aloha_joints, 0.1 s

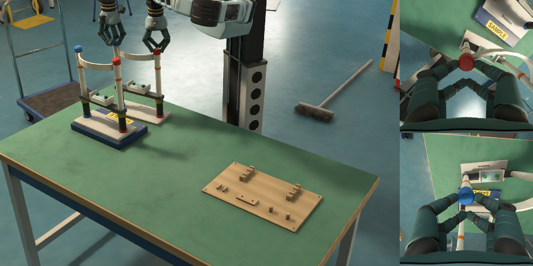R joints 104 25 -98 88 103 -89 -57, 492 -69 1056, 0 1 -100, -49 87 1, 24, tips 18 -20 130, 19 20 130, -19 6 127, -19 -6 127. L joints 106 36 -94 122 -76 88 53, 354 72 1056, 0 0 -100, 84 -54 0, 23, tips 19 20 130, 19 -19 130, -19 -5 125, -19 5 125. Torso joints 728. Base. Camera 1074 1761 1787, -40 -75 -52, -88 47 0
[1.853, 0.624, -1.635, 2.131, -1.325, 1.535, 0.922, 0.20, 0.019, 0.020, 0.130, 0.019, -0.019, 0.130, -0.019, -0.005, 0.125, -0.019, 0.005, 0.125, 1.823, 0.437, -1.704, 1.544, 1.800, -1.546, -0.998, 0.21, 0.018, -0.020, 0.130, 0.019, 0.020, 0.130, -0.019, 0.006, 0.127, -0.019, -0.006, 0.127, 0.728, 0.000, 0.000, 0.000]

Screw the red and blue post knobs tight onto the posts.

[1.824, 0.650, -1.602, 2.161, -1.336, 1.560, 0.506, 0.07, 0.019, -0.005, 0.119, 0.019, 0.018, 0.109, -0.019, 0.015, 0.113, -0.019, -0.015, 0.113, 1.856, 0.452, -1.748, 1.549, 1.828, -1.521, -0.574, 0.07, 0.019, -0.001, 0.122, 0.019, -0.008, 0.117, -0.019, -0.010, 0.118, -0.019, 0.009, 0.118, 0.727, 0.000, 0.000, 0.000]
